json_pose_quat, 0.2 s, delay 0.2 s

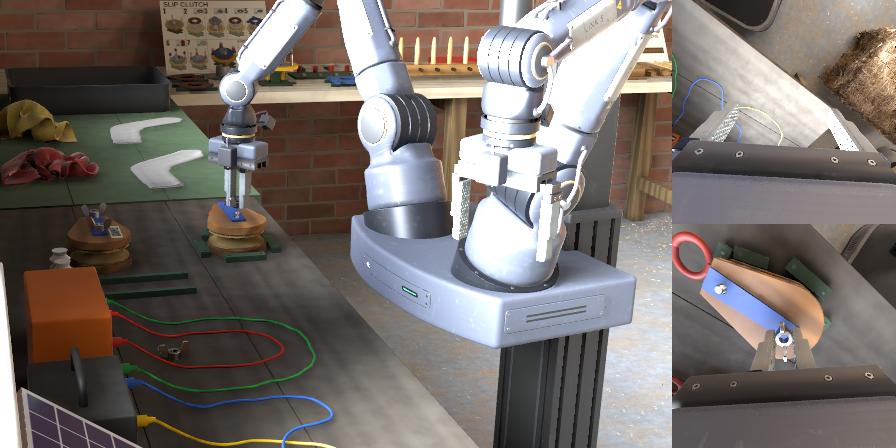R 246 -487 100, 0 0 -100, -53 85 0, 20. L 259 400 287, 0 0 -100, -39 92 0, 110. Base. Camera 1042 1470 695, -44 -85 -29, -89 45 3
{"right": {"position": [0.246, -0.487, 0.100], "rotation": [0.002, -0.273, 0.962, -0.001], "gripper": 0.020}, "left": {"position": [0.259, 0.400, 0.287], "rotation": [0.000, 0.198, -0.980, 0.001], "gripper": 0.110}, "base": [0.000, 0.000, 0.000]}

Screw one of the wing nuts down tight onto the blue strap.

{"right": {"position": [0.247, -0.488, 0.085], "rotation": [0.002, -0.273, 0.962, -0.002], "gripper": 0.000}, "left": {"rotation": [0.001, 0.198, -0.980, 0.001]}}
